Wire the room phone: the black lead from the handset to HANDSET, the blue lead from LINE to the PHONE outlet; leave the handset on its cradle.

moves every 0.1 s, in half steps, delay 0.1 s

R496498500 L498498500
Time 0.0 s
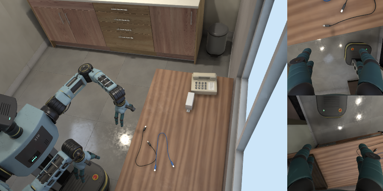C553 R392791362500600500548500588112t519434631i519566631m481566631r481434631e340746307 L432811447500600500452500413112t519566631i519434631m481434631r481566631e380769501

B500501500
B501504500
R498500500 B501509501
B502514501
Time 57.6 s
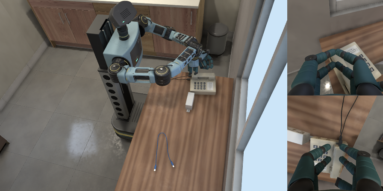C553 R543826535494600499497501600020t519482631i519518631m481518631r481481631e492767481 L574824540556571457439500420000t519507629i519495628m481495628r481507628e509814626

hold
Lt500494497i500510495m500510495r500491495
Lt500484491i500523485m500523485r500477486
Lt500479487i500530478m500530478r500470479
Lt500481488i500526480m500526480r500473481
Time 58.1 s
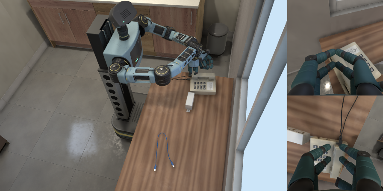C553 R543826535494600499497501600020t519482631i519518631m481518631r481481631e492767481 L574824540556571457439500420000t519506628i519495628m481495628r481506627e509814626

Lt500488493i500518488m500518488r500482488
Lt500495498i500509495m500509495r500491495
Lt500501501i500499500m500499500r500501500
Lt500504502i500496502m500496502r500504502
Li500496502r500504502
hold
Lt500493497i500510495m500510495r500490495
R496498493500502500500 L499498496t500483491i500524486m500523486r500476486
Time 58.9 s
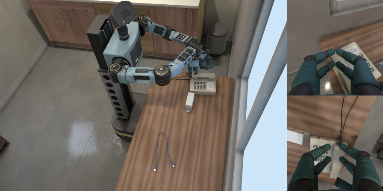C553 R543826535494600499497501600020t519482631i519518631m481518631r481481631e492767481 L574824540556571457439500420002t519509630i519491629m481492629r481510629e509814626

R490496479502504499500 L502498490t500478487i500531478m500530478r500469479
R482492455503510500500 L507498478500502500500t500485492i500522486m500522486r500478486
R470492423506518500500 L513498460500504500500t500491496i500513493m500513493r500487493
R460492392507526499500 L520498443500506500500t500498500i500503499m500504499r500497499
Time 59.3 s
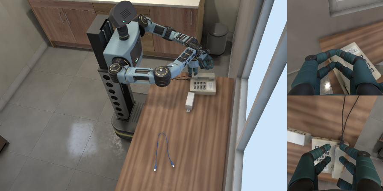C553 R543825533495600499499501600020t519482631i519518631m481518631r481481631e492767478 L574824539556571457439500421000t519506628i519496627m481495627r481505627e510814624

R450496366510532499500e433500365 L524498429500506500500t500503502i500496502m500497502r500504502
R443500348510536499500e417500361 L527496421500508497500
R438504339510540499500e400506362 L529498417500508497500
R435508336510540499500e386510374 L530500419500508497500t500492496i500511494m500511494r500489494
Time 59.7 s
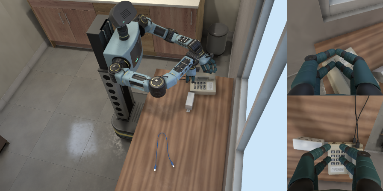C553 R536825514496600505515496599020t519482631i519518631m481518631r481481631e483767458 L578824529554571455437500423000t519508630i519493629m481493629r481508629e513812615

R435510336511540498500e376512387 L530508421500508500500t500483490i500524485m500524484r500476485
R435512336510540496500e370512401 L526518430500508500500t500479486i500530478m500530478r500470478
R437512335510540496500e364510416 L523530441500508500500t500485492i500522486m500522486r500478486
R437514335509542498500e363506433 L516534454499506498500t500492496i500513493m500513493r500487493
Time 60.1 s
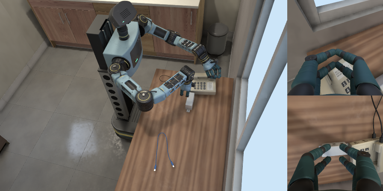C553 R527826489499599512535489593020t519482631i519518631m481518631r481481631e464769439 L583825516553571453433500425000t519505628i519495627m481496627r481506627e515809604

R437516335507542496500 L511532470499504498500t500499500i500503499m500503499r500497499
R435518336507542496500 L506524482t500503502i500496502m500496502r500504502
R438520337508540493500 Lt500503501
R438522337508540493500
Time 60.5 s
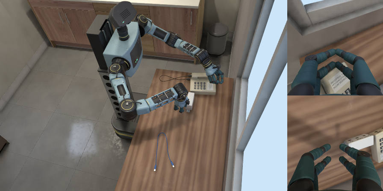C553 R518829463505598517555483582020t519482631i519518631m481518631r481481631e442770429 L586830510551571452431501427000t519507629i519494628m481494629r481507628e515808599

R438524337506540492500 Lt500492496i500511494m500511494r500489494
R438526337505540493500 Lt500483490i500524484m500524484r500475485
R438526337505542493500 Lt500479487i500530478m500530478r500470479
R438526337506542492500 Lt500486492i500522486m500522486r500478486
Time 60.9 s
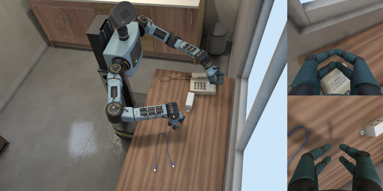C553 R508833437513597520570477567020t519482631i519518631m481518631r481481631e425771427 L586831509551571452431501427000t519506628i519495628m481495628r481506627e515808598

R440528338505540490500 Lt500492497i500513493m500513493r500488493
R441530342503540492500 Lt500499500i500503498m500504498r500497498
R443532348502538490500 Lt500504502i500496502m500497502r500504502
R449534364502534493500 Lm500496501
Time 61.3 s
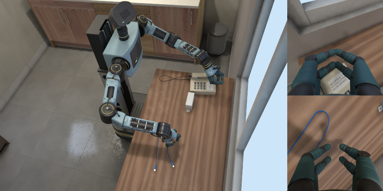C553 R500837411522595520582471549020t519482631i519518631m481518631r481481631e417771428 L586831509552571452431501427000t519506628i519495627m481495628r481506628e515808598

R460536389502528493500 Lm500497501
R472534421499520496500 Lt500492497i500511495m500511495r500489495
R484528453 Lt500482491i500524485m500524485r500476485
R492520478499506498500 Lt500479486i500530478m500530478r500470478
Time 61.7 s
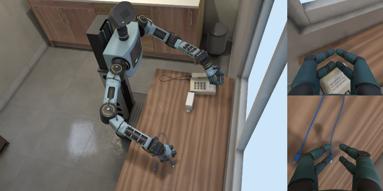C553 R493843392528594518588467535020t519482631i519518631m481518631r481481631e418772428 L586831509552571452431501427000t519508629i519493629m481493629r481508629e515808598

Lt500485491i500522485m500522485r500478485
R497502500499502498500 Lt500492496i500513493m500513493r500487493
Lt500499500i500503499m500503499r500497499
Lt500504502i500496502m500496502r500504502
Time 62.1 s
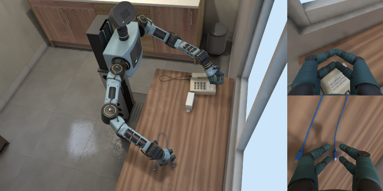C553 R492846389530594517588466532020t519482631i519518631m481518631r481481631e419773428 L586831509552571452431501427000t519505628i519495627m481495628r481506627e515808598

R500498503
Li500497501
Lt500492496i500511494m500511494r500489494
Lt500482490i500524484m500524484r500476484
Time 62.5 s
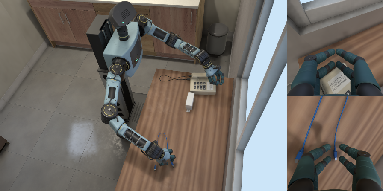C553 R492846389530594517588466532020t519482631i519518631m481518631r481481631e418773428 L586831509552571452431501427000t519509630i519492629m481492629r481509629e515808598

Lt500479487i500530479m500530478r500470479
Lt500485492i500521486m500522486r500479486
R500496506 L500498503t500492496i500512493m500513493r500488493
Lt500499500i500503499m500503499r500497499
Lt500503502i500496502m500496502r500504502
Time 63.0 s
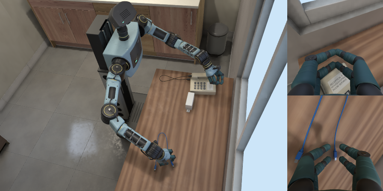C553 R492846389530594517588466532020t519482631i519518631m481518631r481481631e419773428 L586831509552571452431501427000t519506628i519495627m481495627r481506627e515808598

R498496504 L498498504t500503502i500496502
Lt500502501
Lt500493496i500511494m500511494r500489494
Lt500483490i500524485m500524485r500476485
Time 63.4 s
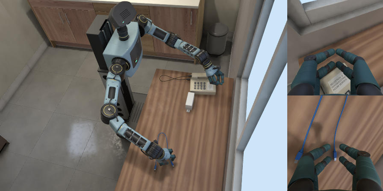C553 R492845389530594517588466532020t519482631i519518631m481518631r481481631e418773428 L586831509552571452431501427001t519509630i519492629m481492629r481509629e515808598

Lt500479487i500530479m500530478r500470479
Lt500486492i500520487m500521486r500479487
Lt500493497i500511494m500512494r500488494
Lt500499500i500502499m500502499r500498499
Lt500503502i500496502m500496502r500504502
Lt500503501
Li500497501
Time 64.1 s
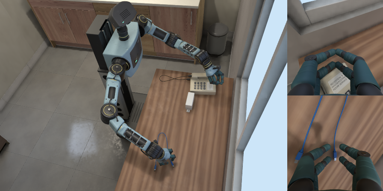C553 R492845389530594517588466532020t519482631i519518631m481518631r481481631e418773428 L586831509552571452431501427000t519507629i519495627m481494628r481507628e515808598

Lt500495498i500507497m500507497r500493497
Lt500485492i500521488m500521487r500479488
Lt500478486i500531478m500531477r500469478
Lt500483490i500524484m500525483r500475484
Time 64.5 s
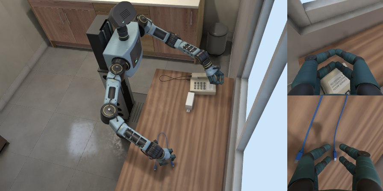C553 R492845389530594517588466532020t519482631i519518631m481518631r481481631e418773428 L586831509552571452431501427000t519506628i519496627m481495628r481505627e515808598

Lt500489495i500515491m500516491r500484491
Lt500496499i500506497m500507497r500494497
Lt500503502i500497502m500497502r500504502
Li500496501m500497501
Li500497501
Lt500496498i500506497m500507497r500493497
Lt500486492i500520488m500521488r500479488
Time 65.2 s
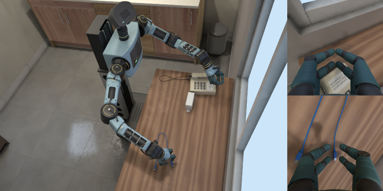C553 R492845389530594517588466532020t519482631i519518631m481518631r481481631e418773428 L586831509552571452431501427000t519508630i519492629m481492629r481509629e515808598

Lt500478486i500530478m500530478r500470478
Lt500483490i500524484m500524483r500475483
R498502501t500502499i500498499m500497499r500503499 Lt500490495i500515492m500515491r500484491
R500508500t500508497i500489496m500488496r500512496 Lt500497499i500506498m500506497r500494497
R501518502498500501500t500503499i500497499m500497499r500504499 Lt500503502i500496502m500496502r500504502
